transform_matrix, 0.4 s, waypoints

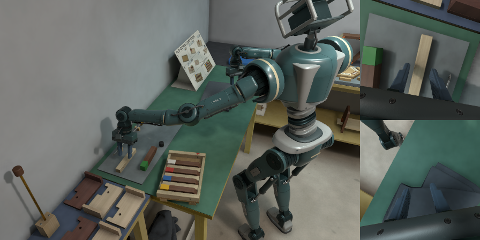R 428 8 141, -19 3 -98, 14 99 0, 40. L 320 758 59, -16 20 -97, 78 63 0, 40. Base. Camera -663 980 989, 70 -38 -60, -50 -87 -3
right matrix: -0.972 0.144 -0.186 0.428 0.142 0.990 0.027 0.008 0.188 0.000 -0.982 0.141; gripper: 0.040
left matrix: -0.607 0.779 -0.157 0.320 0.753 0.627 0.197 0.758 0.252 0.002 -0.968 0.059; gripper: 0.040
base: 0.000 0.000 0.000

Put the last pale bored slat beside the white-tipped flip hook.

left matrix: -0.607 0.779 -0.156 0.320 0.753 0.627 0.199 0.758 0.253 0.003 -0.968 0.038
